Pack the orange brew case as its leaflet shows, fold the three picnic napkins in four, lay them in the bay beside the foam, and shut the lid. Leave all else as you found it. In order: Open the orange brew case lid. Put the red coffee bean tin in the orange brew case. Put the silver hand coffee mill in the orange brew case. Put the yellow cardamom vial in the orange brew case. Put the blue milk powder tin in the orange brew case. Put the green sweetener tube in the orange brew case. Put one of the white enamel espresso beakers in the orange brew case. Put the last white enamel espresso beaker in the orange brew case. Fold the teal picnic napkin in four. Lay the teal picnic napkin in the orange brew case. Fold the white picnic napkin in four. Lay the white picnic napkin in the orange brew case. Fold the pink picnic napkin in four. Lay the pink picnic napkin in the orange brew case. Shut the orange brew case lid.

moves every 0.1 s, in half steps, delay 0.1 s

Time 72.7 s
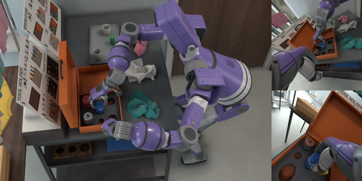C554 R451908523500600500402500482035t514521624i524571625m506572625r490543555e490860603 L475881464500600500561500421032t515477624i521430626m504430625r488430622e553863450

R500510500500500497500
R500510500
R500506500500500500500
hold
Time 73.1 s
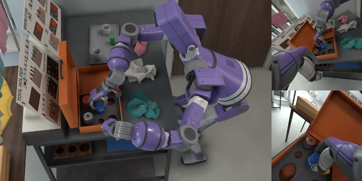C554 R451910523501600500402501482035t514521624i524571625m506572625r490543555e490861603 L475881464500600500561500421032t515477624i521430626m504430625r488430622e553863450

hold
hold
R500506500
R500514500
R500518500
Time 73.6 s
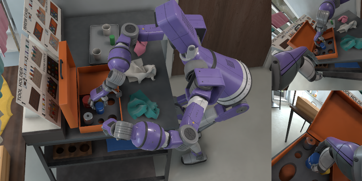C554 R451911523501600500402500482035t514521624i524571625m506572625r490543555e490862603 L475881464500600500561500421032t515477624i521430626m504430625r488430622e553863450

R500516500
R500514500
R499512501
hold
